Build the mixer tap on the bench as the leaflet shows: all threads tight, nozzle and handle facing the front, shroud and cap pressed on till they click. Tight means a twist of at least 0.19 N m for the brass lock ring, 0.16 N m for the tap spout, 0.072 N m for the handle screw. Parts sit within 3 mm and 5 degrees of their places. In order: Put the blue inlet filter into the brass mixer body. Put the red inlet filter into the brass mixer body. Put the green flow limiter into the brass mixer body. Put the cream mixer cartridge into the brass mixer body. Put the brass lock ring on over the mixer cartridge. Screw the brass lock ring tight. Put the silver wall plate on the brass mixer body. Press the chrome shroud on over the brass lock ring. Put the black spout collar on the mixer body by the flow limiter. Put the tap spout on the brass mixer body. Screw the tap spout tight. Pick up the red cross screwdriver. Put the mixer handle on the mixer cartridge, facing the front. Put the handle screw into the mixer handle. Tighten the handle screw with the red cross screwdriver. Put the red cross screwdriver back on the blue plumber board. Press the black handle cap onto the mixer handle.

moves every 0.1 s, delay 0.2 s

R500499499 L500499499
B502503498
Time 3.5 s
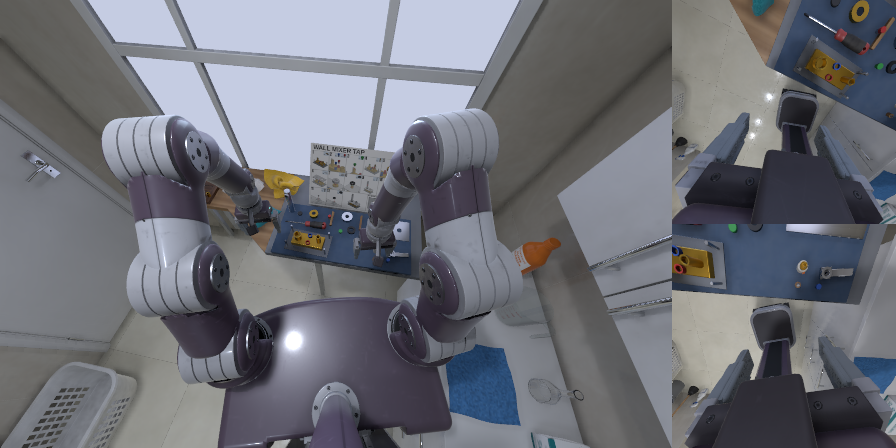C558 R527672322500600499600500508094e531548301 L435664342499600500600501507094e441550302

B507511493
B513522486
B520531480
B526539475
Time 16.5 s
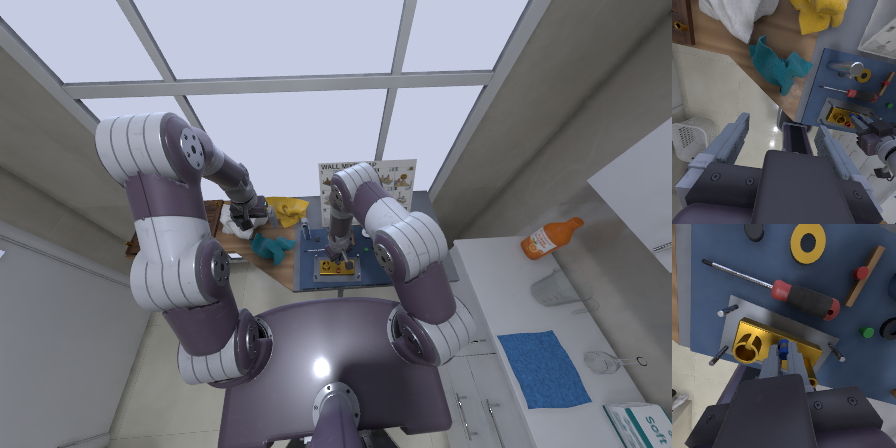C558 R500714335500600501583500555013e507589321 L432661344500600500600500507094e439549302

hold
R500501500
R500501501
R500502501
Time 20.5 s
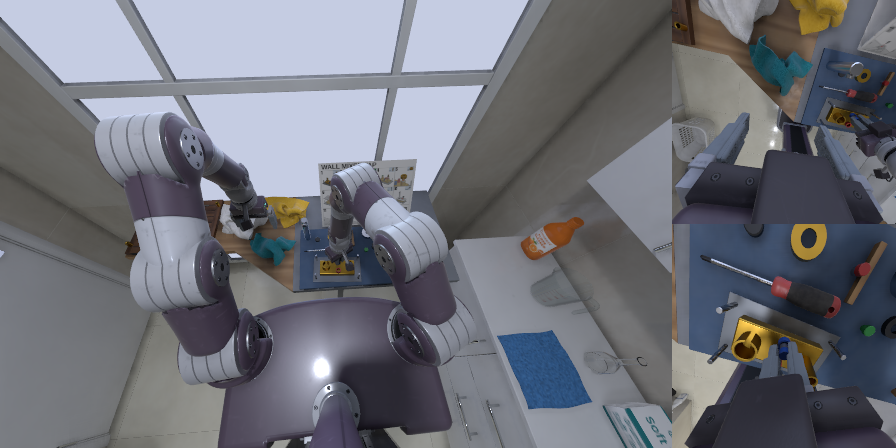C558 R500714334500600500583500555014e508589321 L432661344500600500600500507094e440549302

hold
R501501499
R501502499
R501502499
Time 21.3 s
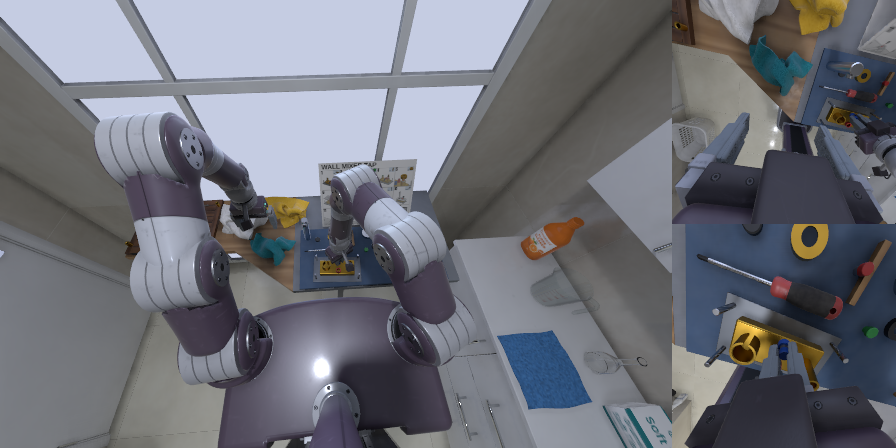C558 R501716334499600500583500555014e508590321 L432661344500600500600500507094e440549302

R501502499
R501502499500500501500
R501502499
R501503499
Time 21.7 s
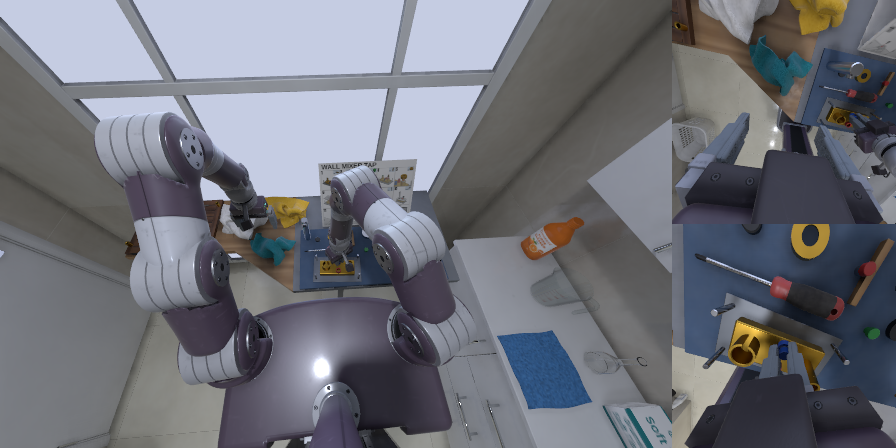C558 R500717334499600500583501555014e508591321 L432661344500600500600500507094e440549302

hold
R500503499
hold
R500502499
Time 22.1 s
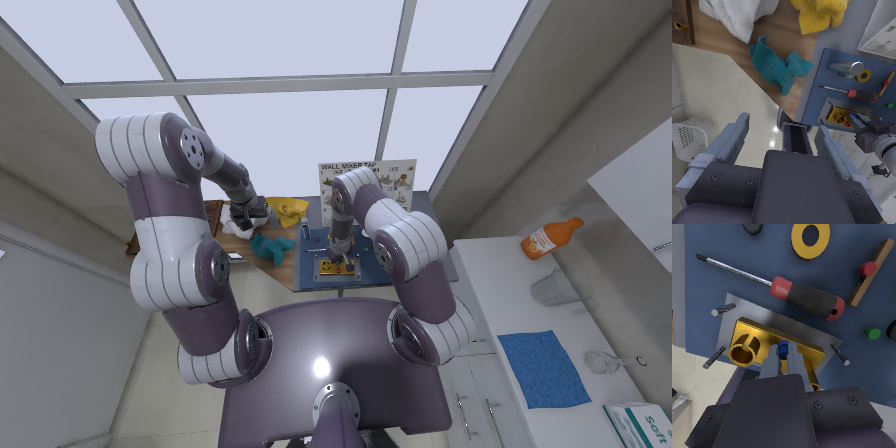C558 R500717335499600500583501555014e508591322 L432661344500600500600500507094e440549302

R501502499
R500499499
hold
hold
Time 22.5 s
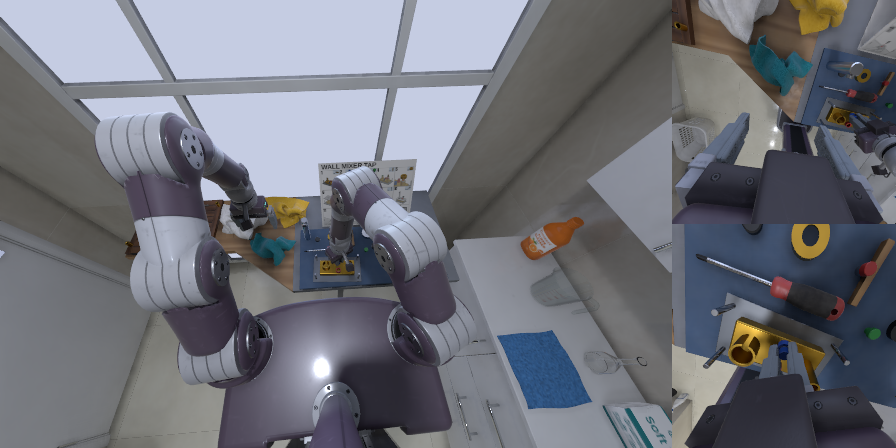C558 R500717335499600500583501555014e508591321 L432661344500600500600500507094e439549302

hold
hold
R501499499500500500514
R501499499500500500511
hold
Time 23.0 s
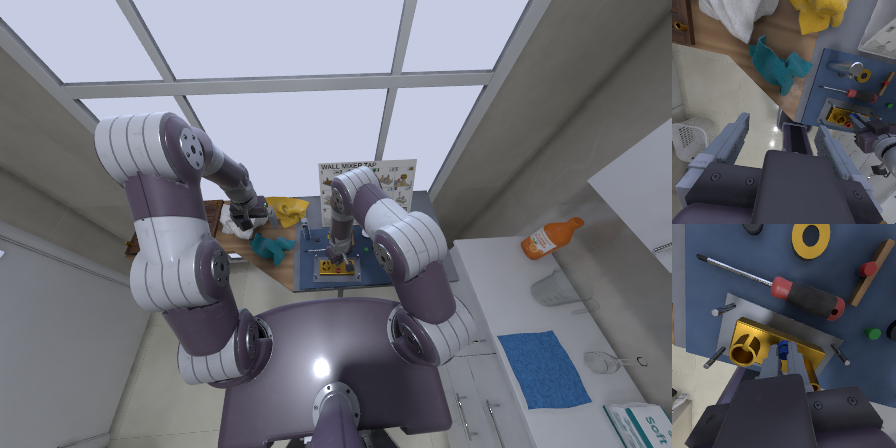C558 R500717334499600500583501555019e508591321 L432661344500600500600500507094e439549302

hold
R500498500
R501491500
R502484503500502500512
R508484515500508500500
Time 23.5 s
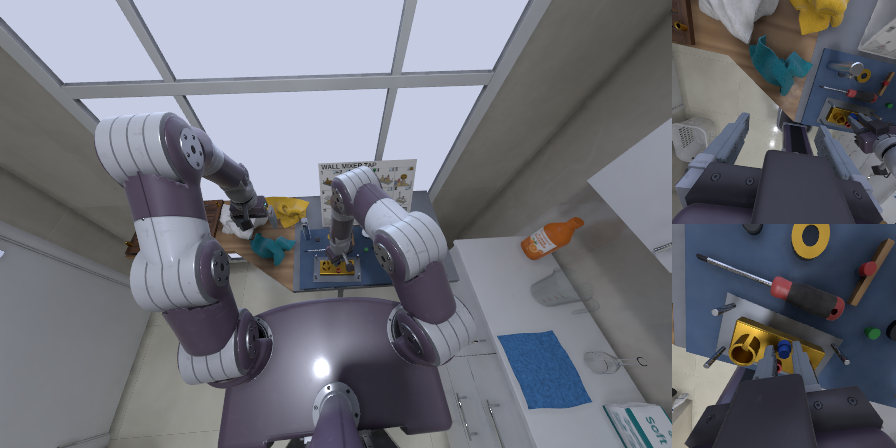C558 R500716334499600500583501555025e508590321 L432661344500600500600500507094e439549302

R514488529500514500500
R518495541499519500500
R521501547499521499500
R521504547500521499500
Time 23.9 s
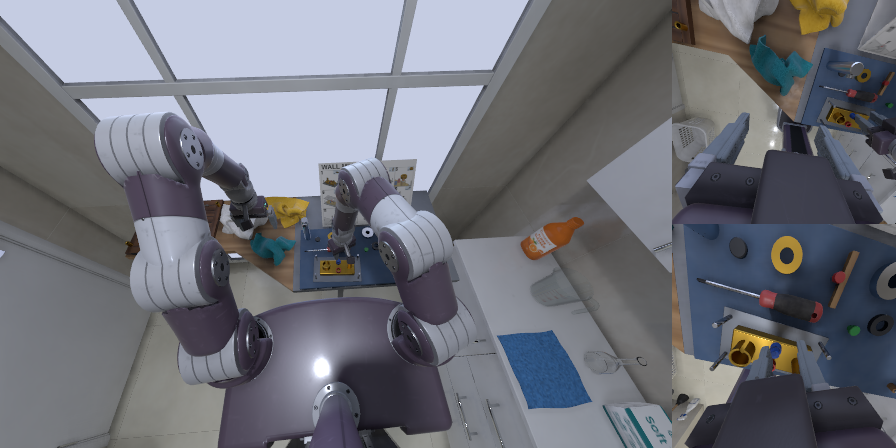C558 R504710344499600500591501541037e515587325 L432661344500600500600500507094e440549302

R519505542501519499500
R514504530501515499500
R509503519501510500500
R504501509
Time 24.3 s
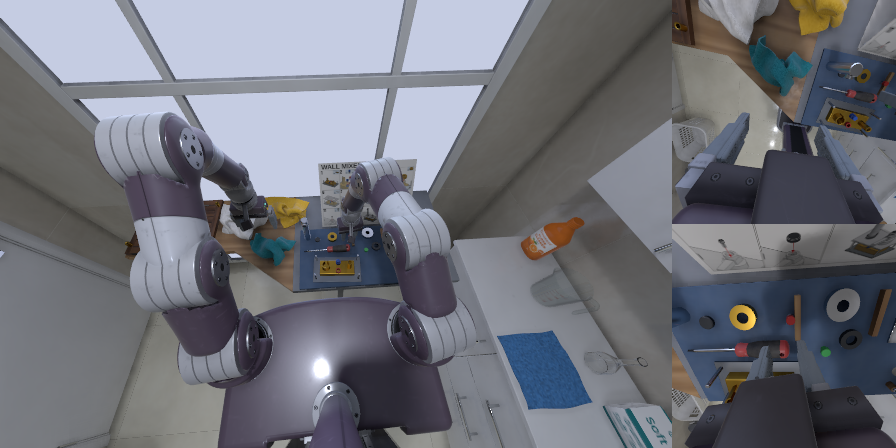C558 R513712363500600499599500512037e522594331 L432661344500600500600500507094e439549301

hold
hold
hold
R499511500
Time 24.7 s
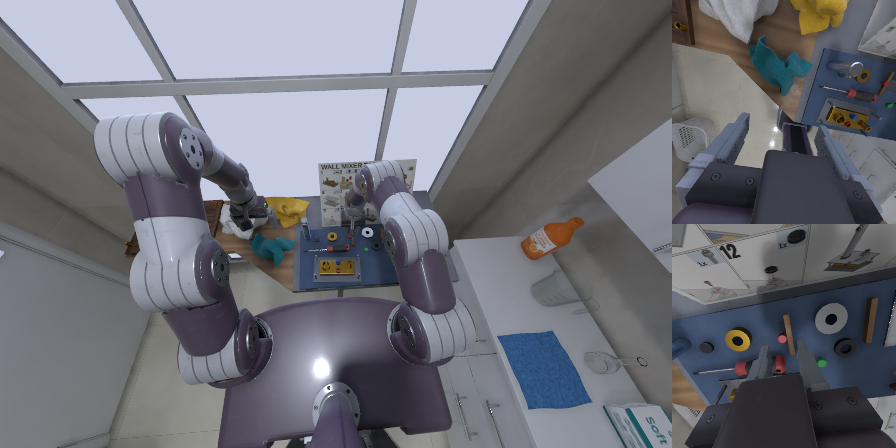C558 R514713367500600500600500506037e523596332 L432661344500600500600500507094e439549302

R498523501
R498524501
R499519501
R500511500
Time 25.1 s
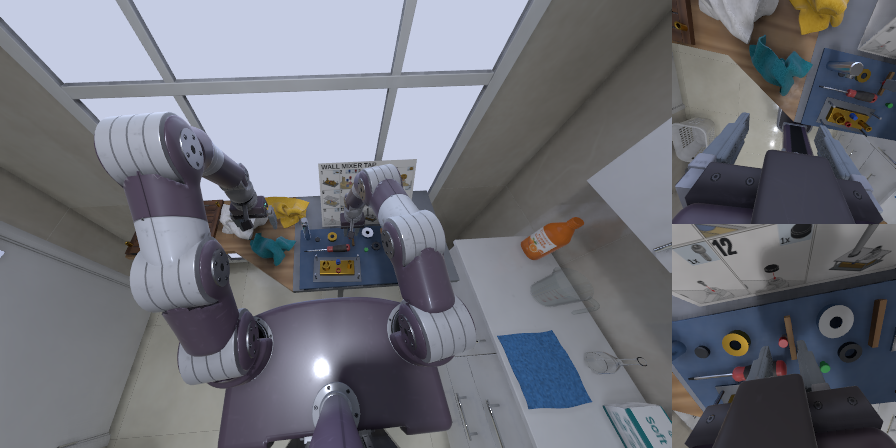C558 R514720368500600500600500506037e522603333 L432661344500600500600500507094e439549302

hold
R501499498
R501499498501500499471
hold
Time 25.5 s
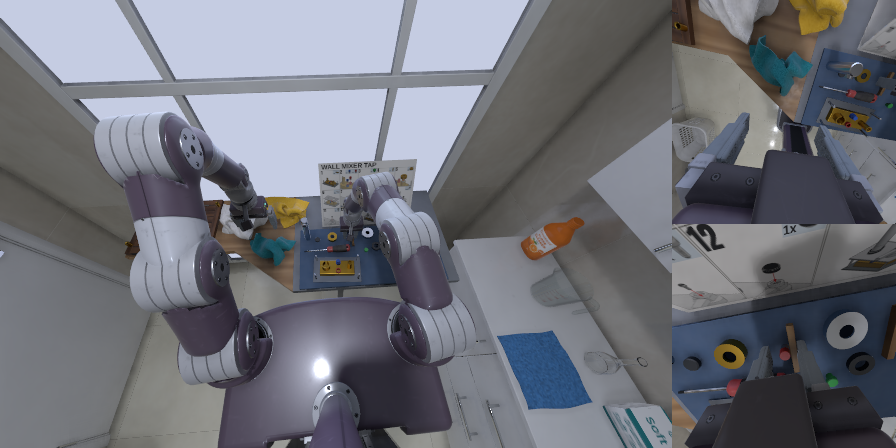C558 R514724368500600500600500506037e522606333 L432661344500600500600500507094e439549301

R500499499500500500500
hold
hold
hold
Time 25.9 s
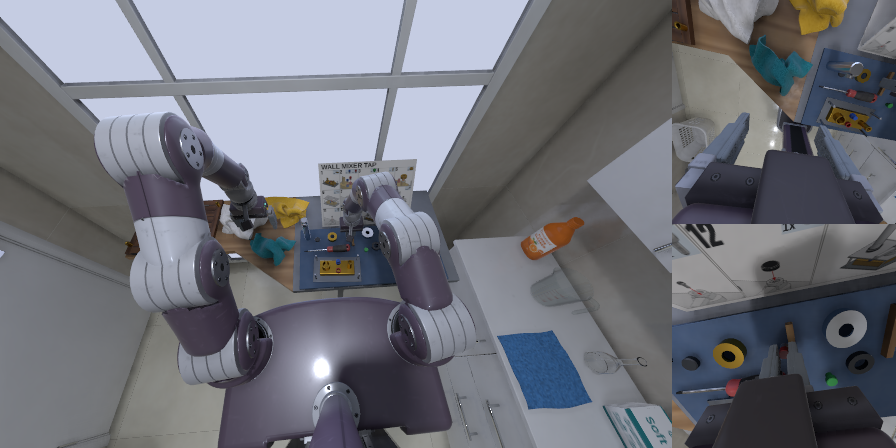C558 R514724368501600500600499506013e522606333 L432661344500600500600500507094e439549302

hold
hold
R501499499
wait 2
R500487499
R500474497500501500500
R497463487500505500500
R493457475499508500500
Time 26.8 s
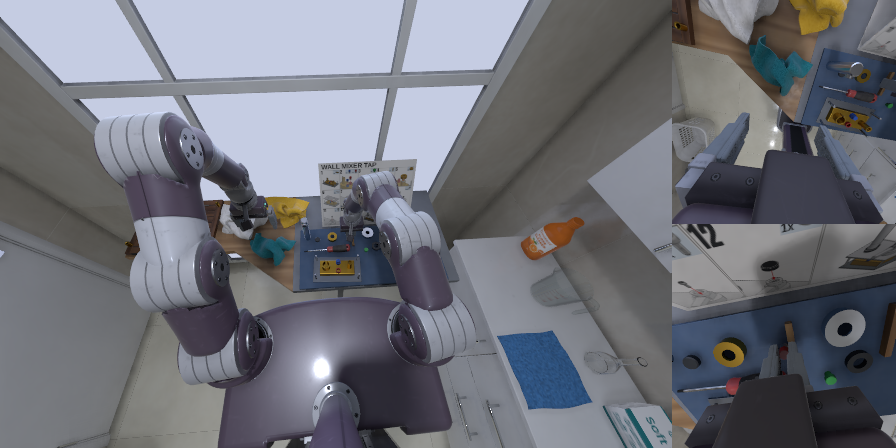C558 R514720368500600501600500506013e522601332 L432661344500600500600500507094e439549301

R488464461499513500500
R485477449499517500500
R483489443499519501500
R483499443498520501500
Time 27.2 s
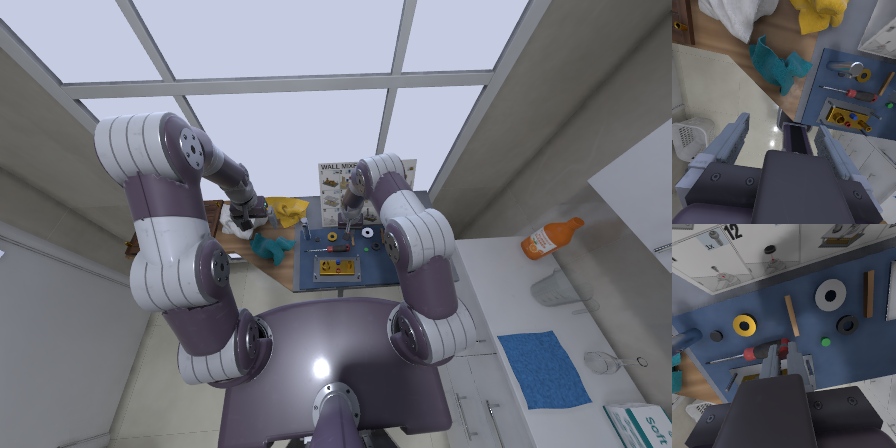C558 R510704355501600501600500490013e518582324 L432661344500600500600500507094e439549302

R484508446498519501500
R486514452499516501500
R491517468500511500500
R496517484500506500500
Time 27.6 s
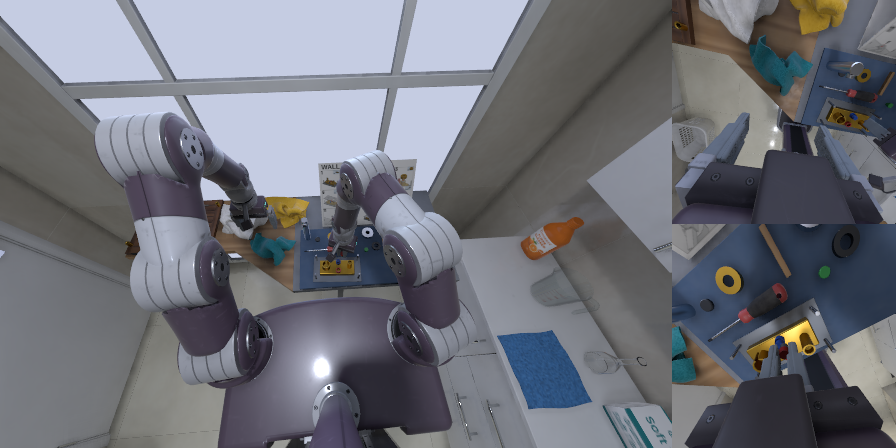C558 R502705332500600500593500462013e508580317 L432661344500600500600500507094e439549302

R499511493
hold
hold
hold
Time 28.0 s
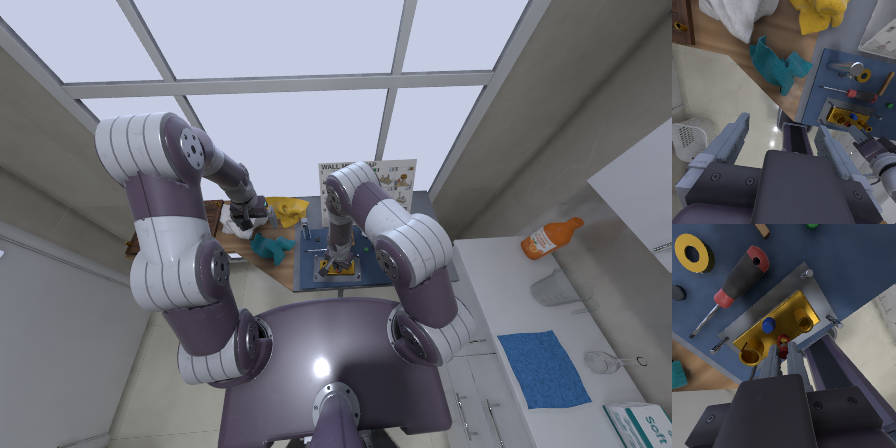C558 R500711325500600500589500455013e505585317 L432661344500600500600500507094e440549302

R501500499
R500501500
R500502500
R501504499e497504505 Le501501501
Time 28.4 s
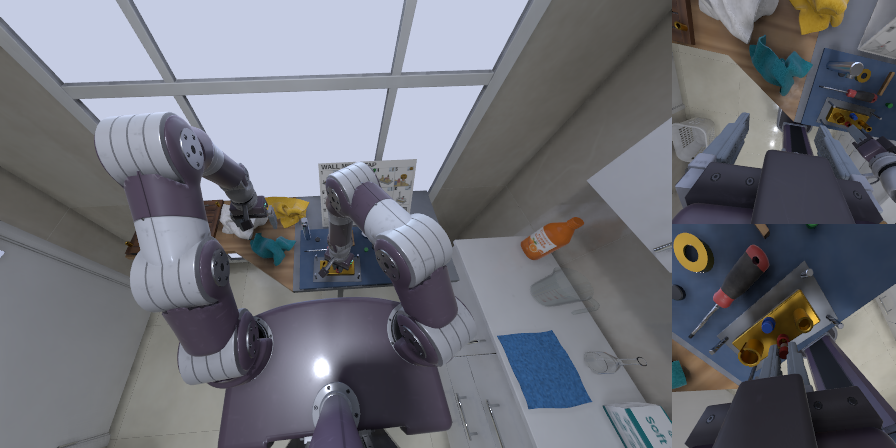C558 R500711326500600500589500455013e505585317 L432661344500600500600500507094e439549302

R501504499e497504505
R501504499e499504503
R501504499e499505502
R501504499e499506502
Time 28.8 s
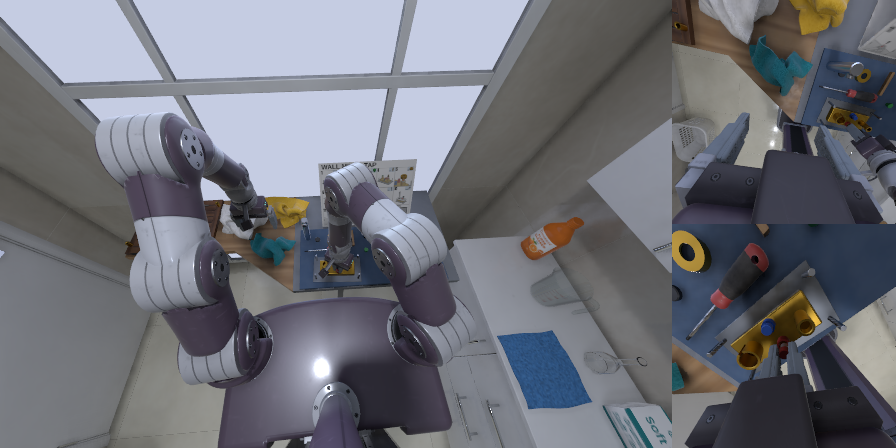C558 R500714325500600500589500455013e504587319 L432662344500600500600500507094e440549302

R501505498
R501504498
R501504498
R501504498
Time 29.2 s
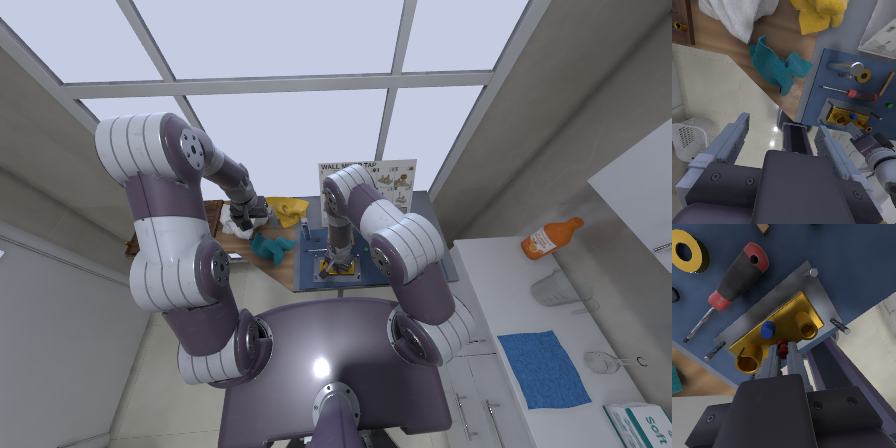C558 R500716325500600500589500455013e504589319 L432662344500600500600500507094e440549302

R501503498
hold
hold
R501501499
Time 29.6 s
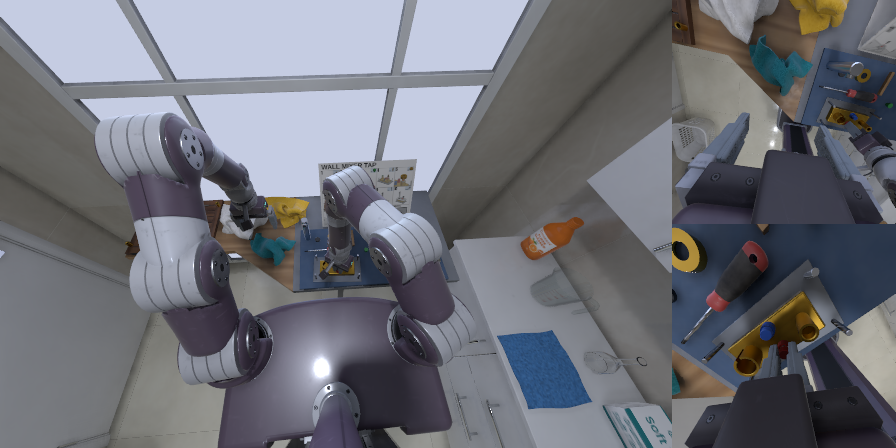C558 R500716326500600501589500455013e504589320 L432662344500600500600500507094e439549302

R501500499499500500515
R501500499500500500511
hold
hold
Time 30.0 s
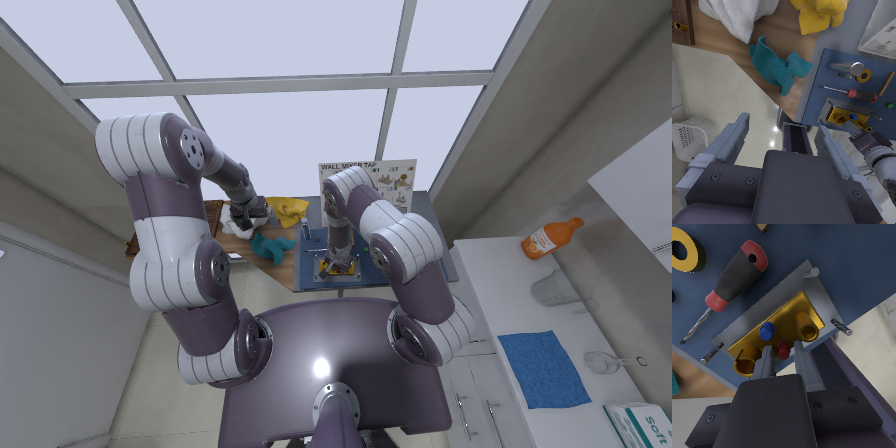C558 R500716326500600500589500455025e504590320 L432661344500600500600500507094e440549302

R501497499
R501489499
R502478500
R506465504500497500500e513468492
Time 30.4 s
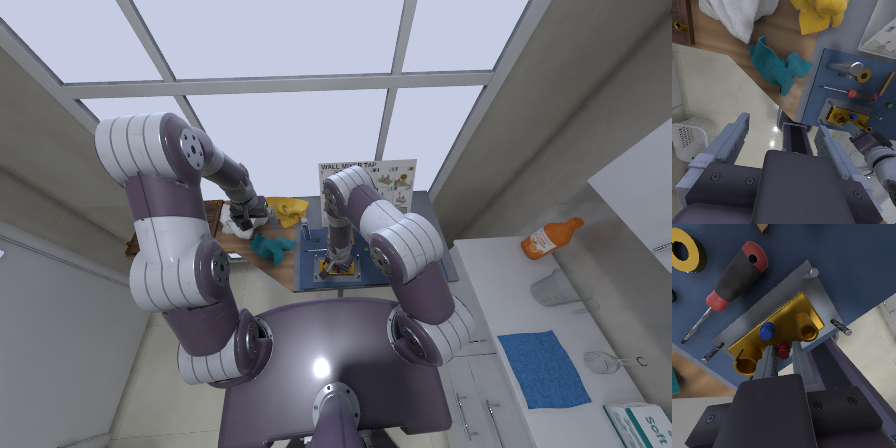C558 R501714326500600500589500455024e504588319 L432661344500600500600500507094e440549302

R513457509500493500515e522462490
R525462518500488499500
R535472528500484499500
R541486535499481499500
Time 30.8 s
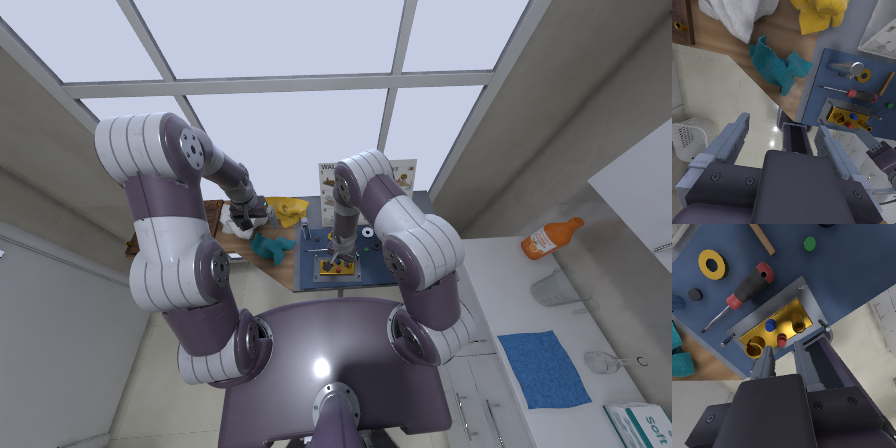C558 R507698330500600501594500465039e513573316 L432661344500600500600500507094e440549302

R544498536500480499500
R541512533500481499500
R535523528500484499500
R525532519501489499500
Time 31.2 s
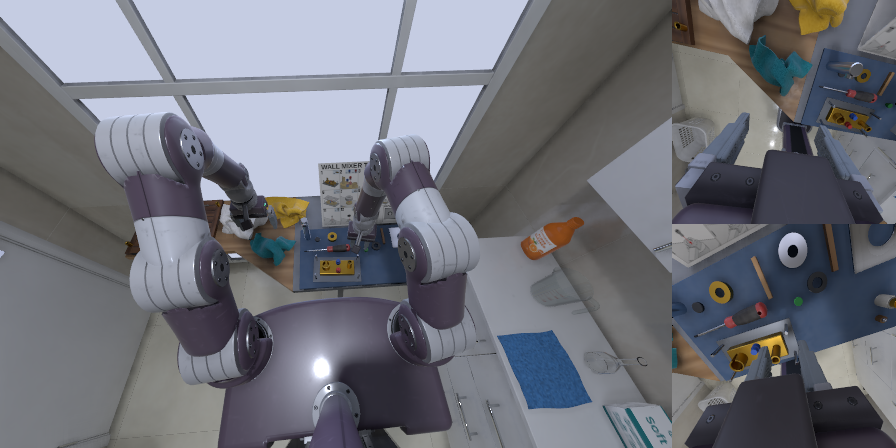C558 R524697345499600499600501494039e528574323 L432661344500600500600500507094e439549302

R515536511501493499500
R507531505501496499500
R503522501
R501511499
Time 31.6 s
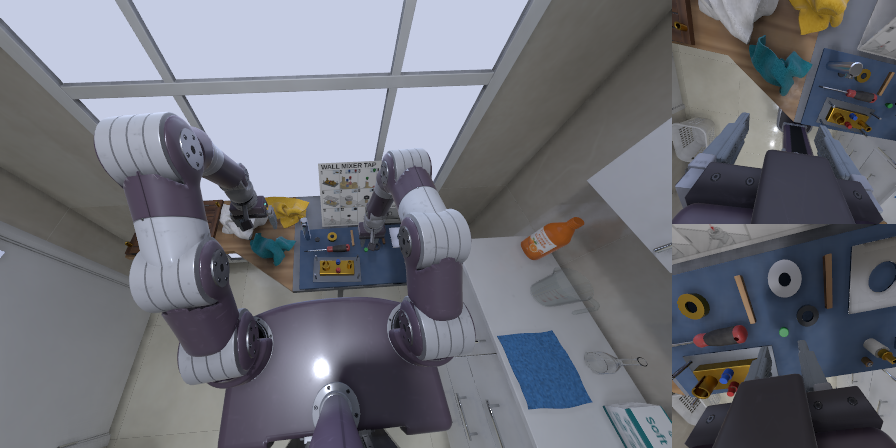C558 R531712351500600499600500506039e533588330 L432661344500600500600500507094e439549301

hold
hold
R499511499
R498522500
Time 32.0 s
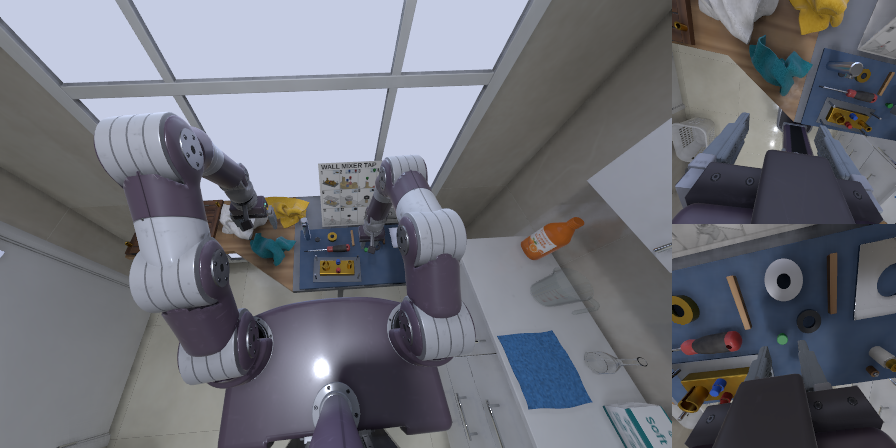C558 R532715351500600500600500506039e533590331 L432661344500600500600500507094e439549302

R499523500
R500519499
R500510499501500501500
R500502499
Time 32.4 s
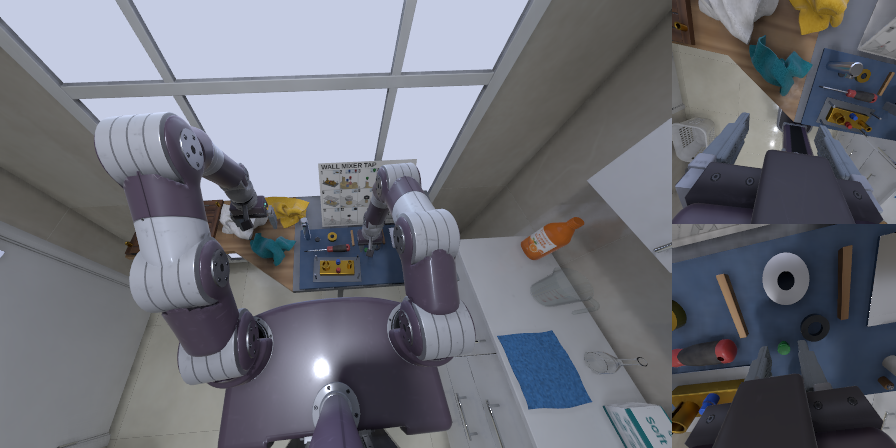C558 R531724351500600499600500506039e533600333 L432661344500600500600500507094e439549301

hold
R500499499500500500470
R500499499
hold
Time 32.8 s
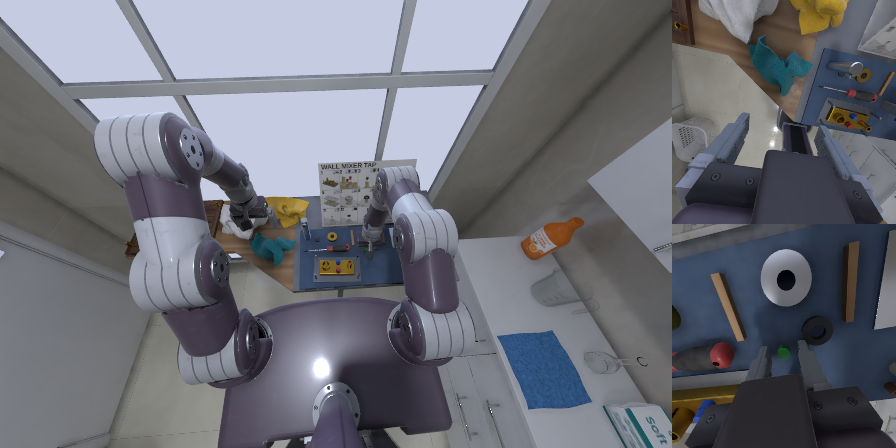C558 R531725351500600500600500506025e533600333 L432661344500600500600500507094e439549302

hold
hold
hold
R500489499
R499478497
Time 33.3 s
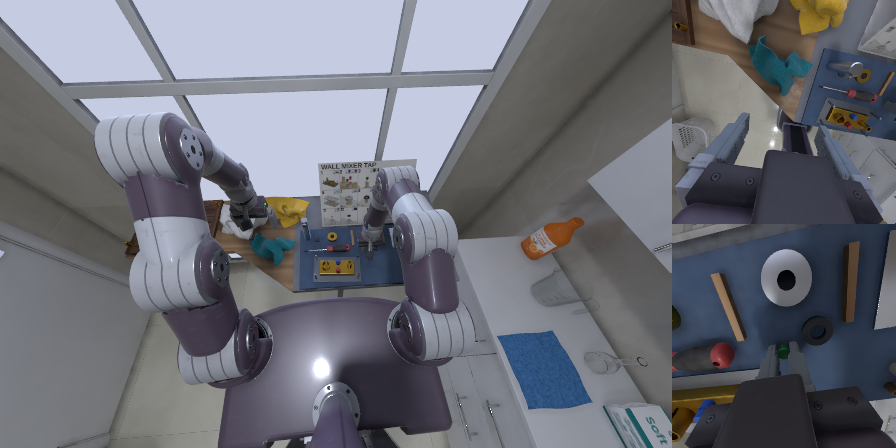C558 R531725351500600500600500506017e533600333 L432661344500600500600500507094e439549302

R493466491
R487459484
R479462475
R471470467
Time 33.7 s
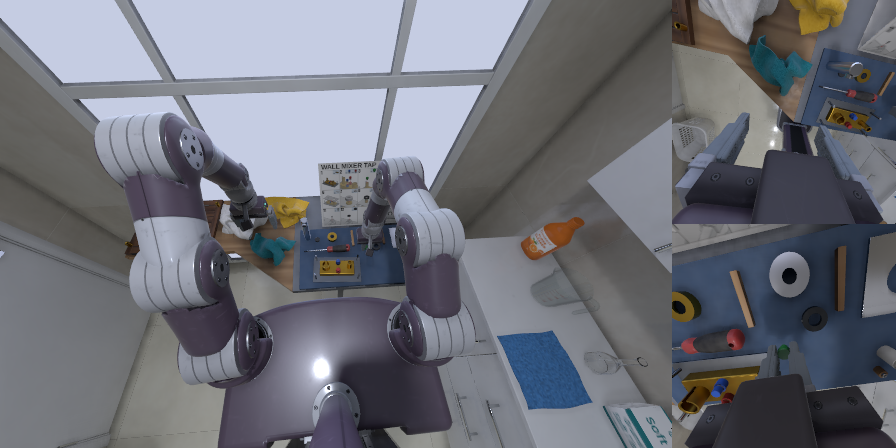C558 R528711348500600501600500506017e530586329 L432661344500600500600500507094e439549301

R468479463
R470487465
R478498475
R488506486
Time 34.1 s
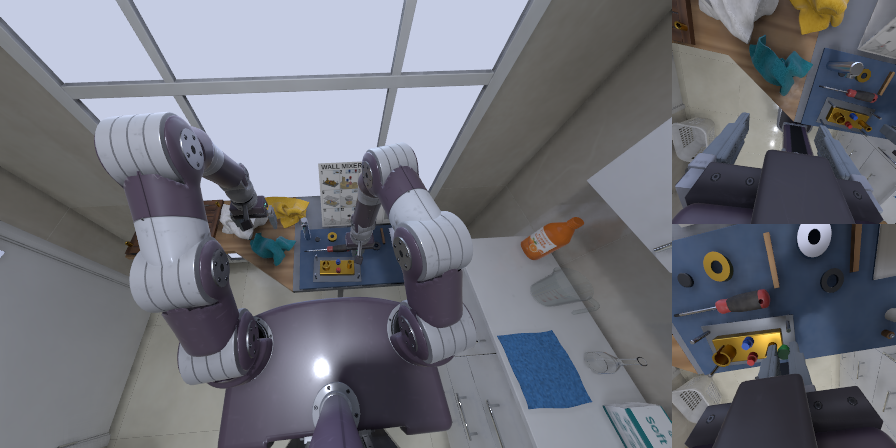C558 R515701334500600501600500506017e519576321 L432661344500600500600500507094e440549302

R495505494
hold
hold
hold
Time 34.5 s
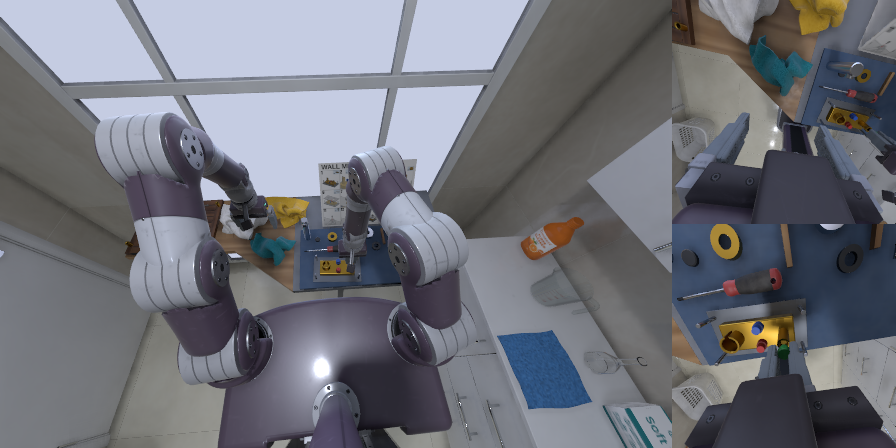C558 R512703330500600500600500506017e516577319 L432661344500600500600500507094e439549302

hold
R500501499
R500502499
R500503498
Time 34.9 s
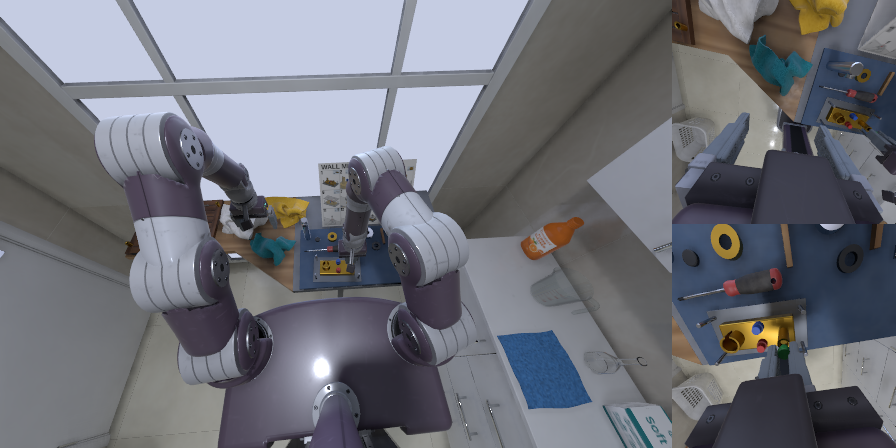C558 R511704330500600500600500506017e516577320 L432661344500600500600500507094e439549302

R501504498
R501504499
R500504500
R500504500
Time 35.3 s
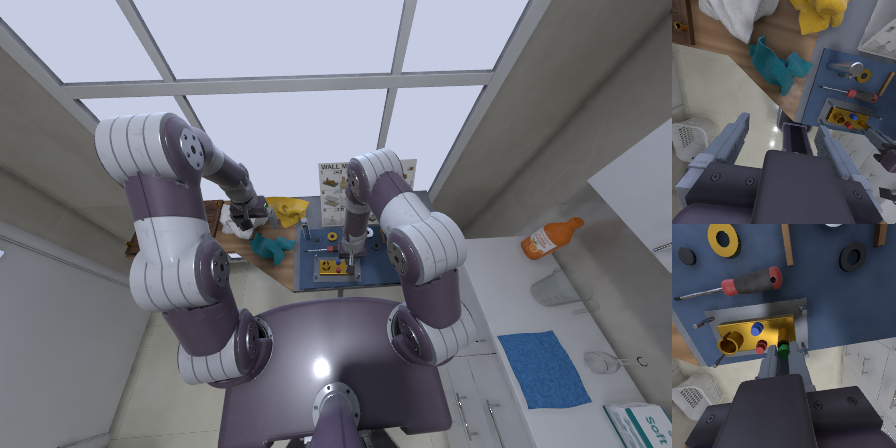C558 R511706330500600500600500506017e515579320 L432661344500600500600500507094e439549302

R500504499
R501504499
R501504499
hold
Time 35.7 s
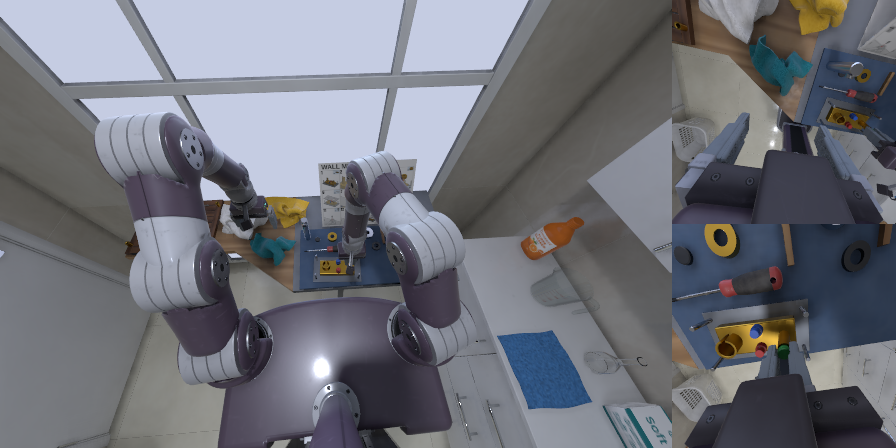C558 R511708330500600500600500506017e515581321 L432661344500600500600500507094e439549302

hold
hold
R500500499500500500514e497501505 Le500502501
R500500499500500500513
hold
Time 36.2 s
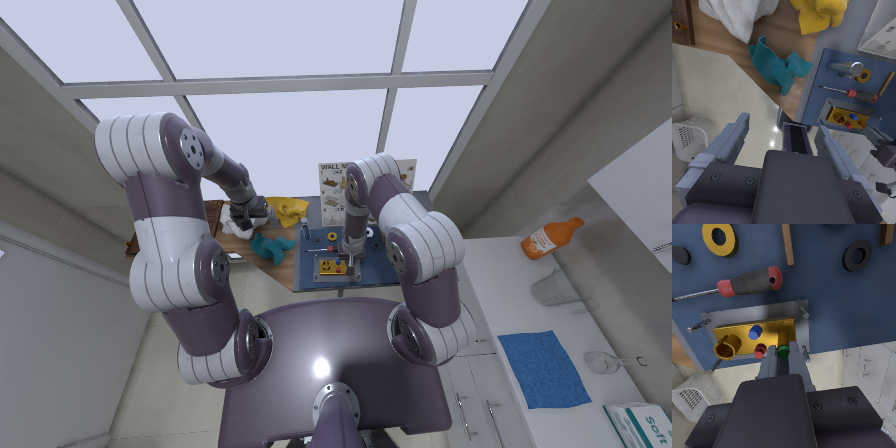C558 R511708330500600500600500506017e515582322 L432661344500600500600500507094e439549302

hold
R502494499
R503486499
R514482501500499500500e515485491 Le500501502
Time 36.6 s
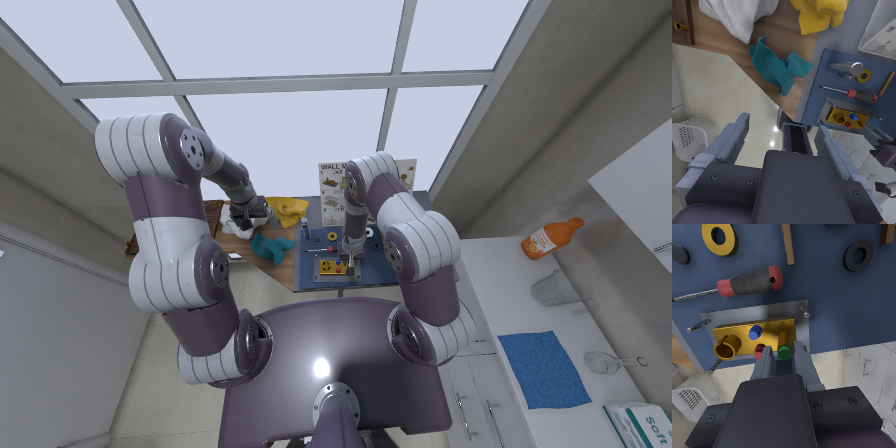C558 R511708330500600500600500506030e515581321 L432661344500600500600500507094e440549302

R531484503500497500500e530487492 Le500499501
R546489505500496500500e539491499
R555495506500496500500e544496505
R558500506500496499500e546502503 Le500501501
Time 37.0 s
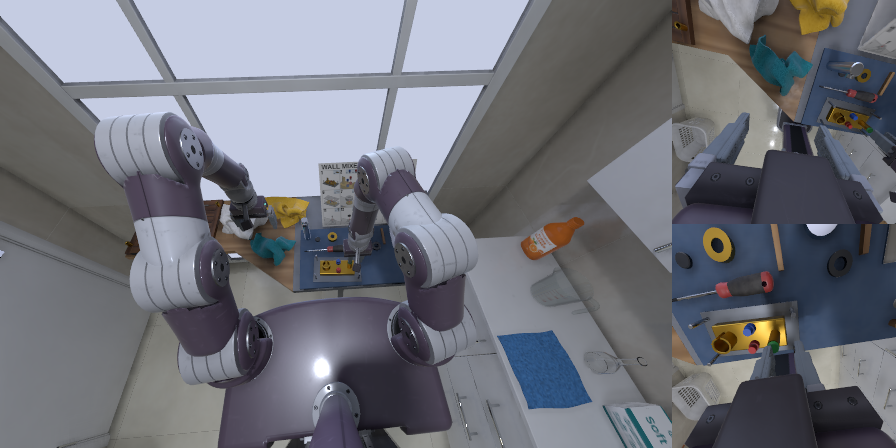C558 R521701331500600500600500509030e527575319 L432661344500600500600500507094e440549302

R559502506500496499500e547505503
R558503507500496499500e546505502
R558503507500496499500e545506499
R557503506500496499500e543507496 Le500501501
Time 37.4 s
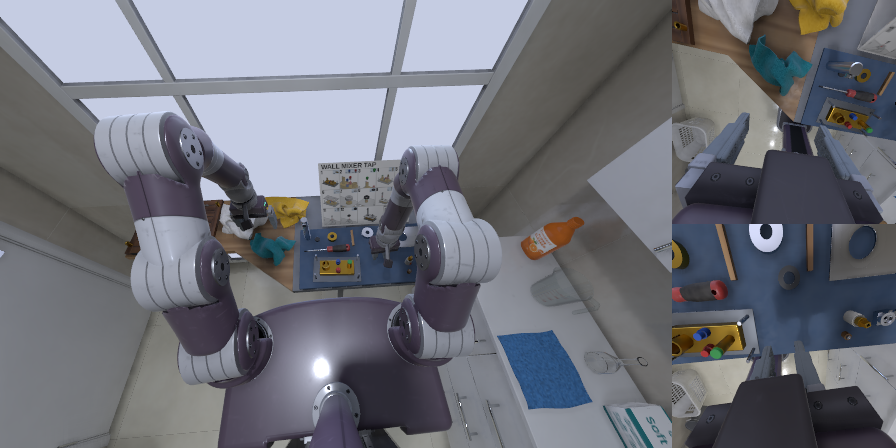C558 R545702334500600500599500515030e547576320 L432661344500600500600500507094e439549302

R555502505500496499500
R545502504500497499500
R532502503500498499500
R518500502
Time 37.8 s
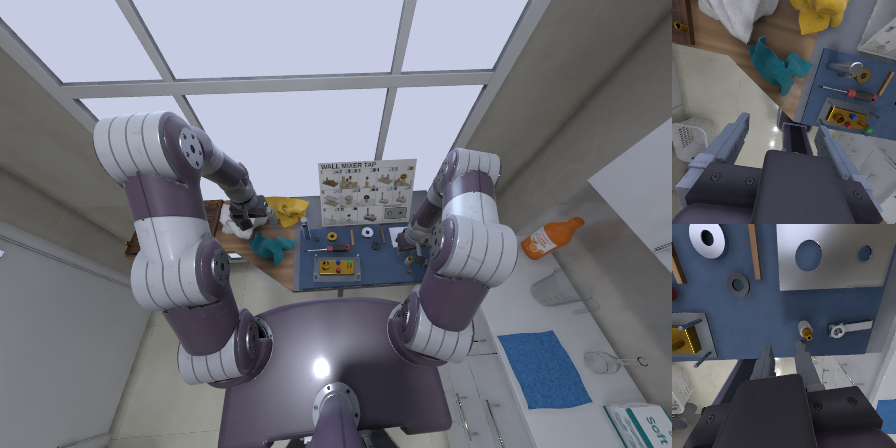C558 R569703337499600500598501521030e564579318 L432661344500600500600500507094e439549302

R507500500500499499500
R501499499
hold
hold
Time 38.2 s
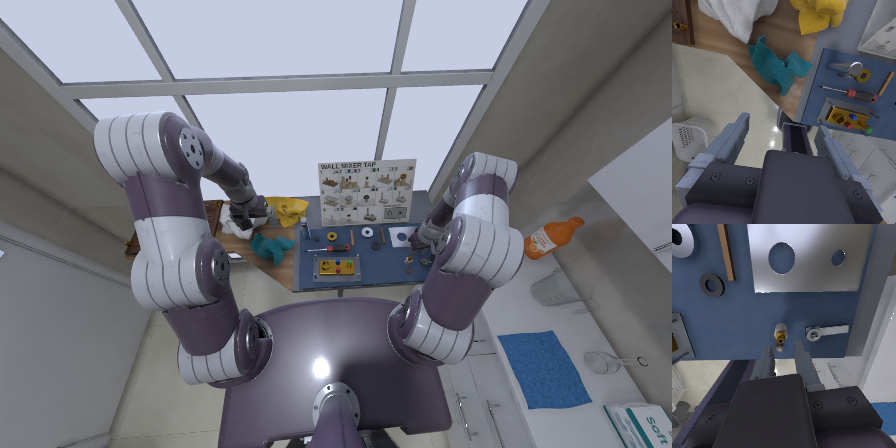C558 R575703337499600500597501523030e567579318 L432661344500600500600500507094e439549302

hold
R498506499500493499500
R496514498500487499500
R496518498500486500500
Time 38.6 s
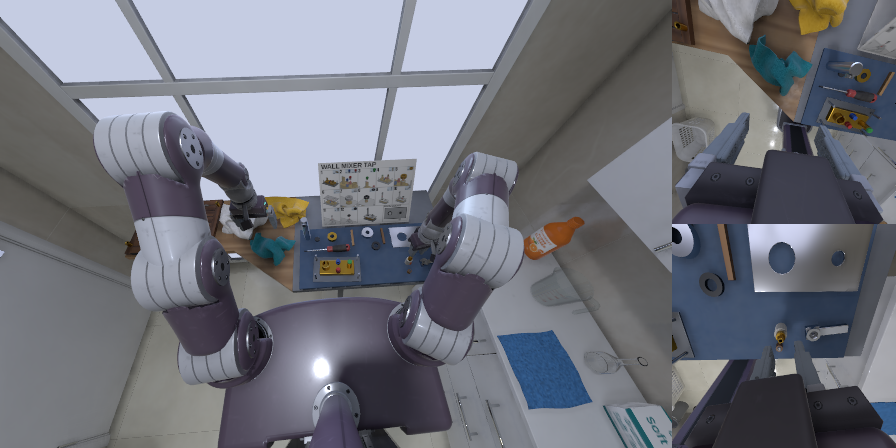C558 R575704338500600500597500525030e566580319 L432661344500600500600500507094e439549302

R496519498501487500500
R498517499501492500500
R499512499
R499506499
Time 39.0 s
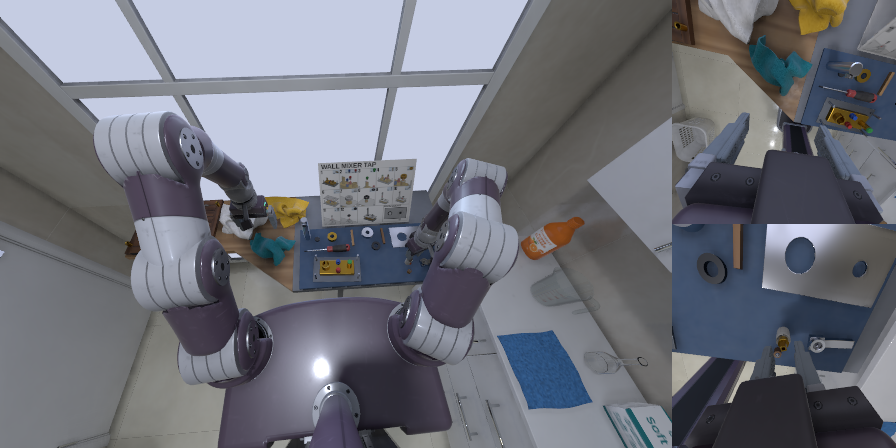C558 R574712337500600500590500544030e567588321 L432661344500600500600500507094e439549302

hold
hold
R500499499500500500470
hold
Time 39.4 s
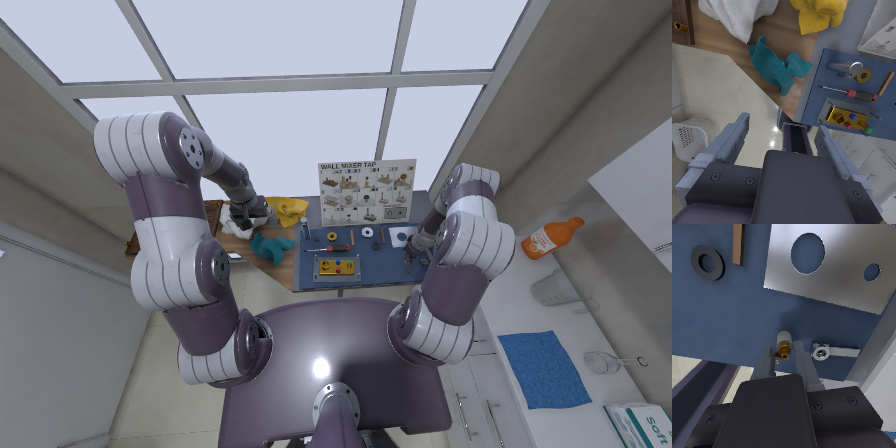C558 R573715337500600500590500544030e567590322 L432661344500600500600500507094e439549302

R500499499
hold
hold
hold
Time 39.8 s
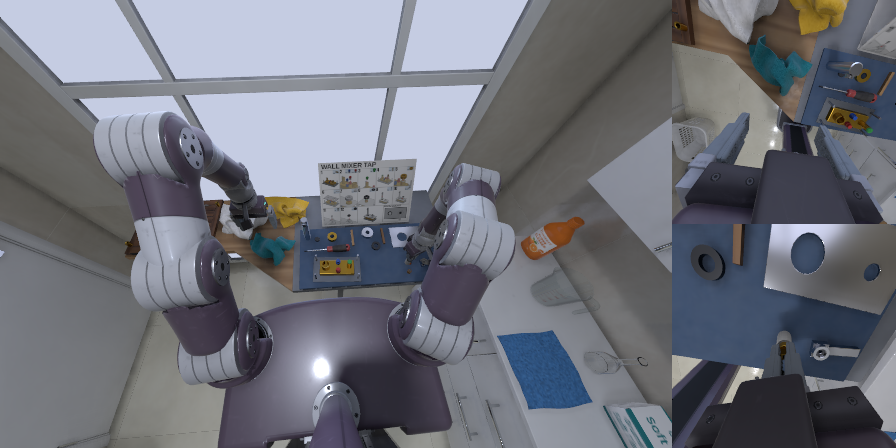C558 R574715337500600500590500544008e567590322 L432661344500600500600500507094e439549302

R497489497500498499500
R493479494500494499500
R480477484500482500500
R467480474500470500500
R461485470500465500500e477481500 Le500500501
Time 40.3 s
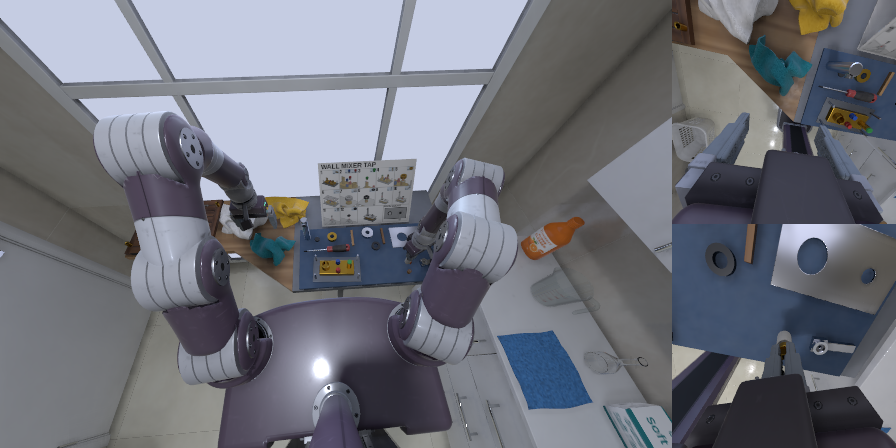C558 R569708334501600501583499556008e563582319 L432661344500600500600500507094e439549302

R460489469499463500500e475486507 Le500501501
R460492468499462499500
R460494468499462500500
R459494472499462501500
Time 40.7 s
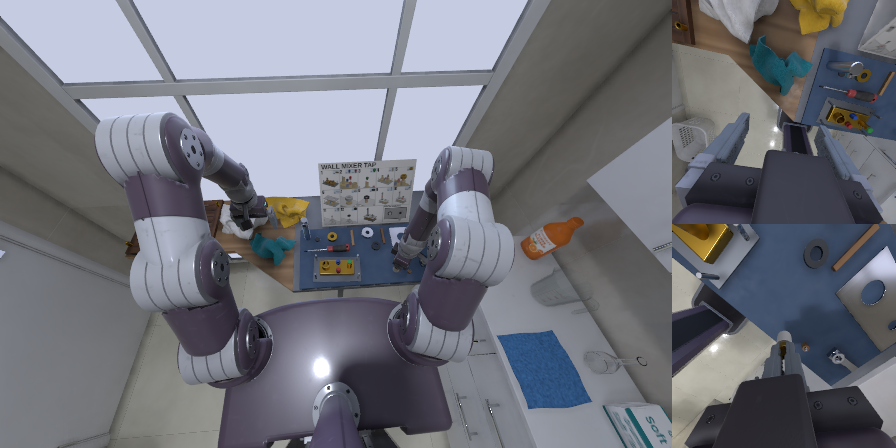C558 R552703321501600501540499592008e551576320 L432661344500600500600500507094e439549302

R458493477499462501500
R457493485500461500500
R457494492500462501500
R456494501499462501500
